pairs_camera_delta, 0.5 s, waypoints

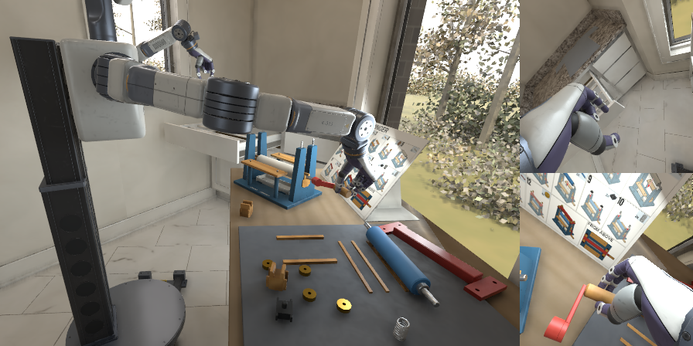R 249 50 798, -37 81 46, 90 20 38, 18, tips 15 28 124, 24 61 125, 6 61 125, -10 43 56, -22 42 51. L -266 -464 1319, -4 94 35, -76 19 -62, 25, tips 15 -19 124, 15 -75 125, 6 -43 74, -10 -41 66, -22 -39 60. Base. Camera 1258, 4 -94 -35

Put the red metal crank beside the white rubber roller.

R: position x=+25 y=-36 z=+95 rotation rx=-0.2 ry=-20.2 rz=-4.5 grip=-15 thumb thumb_x=+2 thumb_y=+21 thumb_z=-7 index index_x=-2 index_y=-11 index_z=-4 middle middle_x=+0 middle_y=-8 middle_z=-4 ring ring_x=+0 ring_y=+0 ring_z=+0 little little_x=+1 little_y=+0 little_z=+0 | L: position x=+0 y=+0 z=+0 rotation rx=-0.1 ry=+0.0 rz=+0.0 grip=-1 thumb thumb_x=+0 thumb_y=+0 thumb_z=+0 index index_x=+0 index_y=+0 index_z=+0 middle middle_x=+0 middle_y=+0 middle_z=+0 ring ring_x=+0 ring_y=+0 ring_z=+0 little little_x=+0 little_y=+0 little_z=+0 | base forward=+0 left=+0 turn_left=+0.0
